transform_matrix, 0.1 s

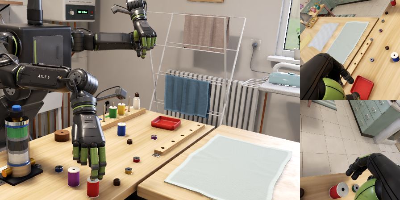R 704 -406 73, -1 1 -100, 78 -62 -1, 50, tips 15 14 124, 23 79 125, 6 79 125, -10 40 66, -21 39 59. L 460 160 282, 0 0 -100, -88 47 0, 8, tips 15 -30 125, 16 -64 126, 6 -43 74, -10 -40 66, -21 -39 59. Base. Camera 1218 -1018 476, -49 83 -26, 85 53 6
right matrix: 0.621 0.784 -0.008 0.704 0.784 -0.621 0.009 -0.406 0.002 -0.011 -1.000 0.073; gripper: 0.050; thumb: 0.015 0.014 0.124; index: 0.023 0.079 0.125; middle: 0.006 0.079 0.125; ring: -0.010 0.040 0.066; little: -0.021 0.039 0.059
left matrix: -0.472 -0.881 -0.004 0.460 -0.881 0.472 -0.003 0.160 0.005 0.002 -1.000 0.282; gripper: 0.008; thumb: 0.015 -0.030 0.125; index: 0.016 -0.064 0.126; middle: 0.006 -0.043 0.074; ring: -0.010 -0.040 0.066; little: -0.021 -0.039 0.059
base: 0.000 0.000 0.000

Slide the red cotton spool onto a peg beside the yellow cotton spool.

right matrix: 0.632 0.775 -0.003 0.706 0.775 -0.632 0.003 -0.410 0.000 -0.004 -1.000 0.070; gripper: 0.051; middle: 0.006 0.080 0.125; little: -0.021 0.040 0.059
left matrix: -0.472 -0.881 -0.004 0.460 -0.881 0.472 -0.005 0.160 0.006 0.001 -1.000 0.282; index: 0.015 -0.064 0.126
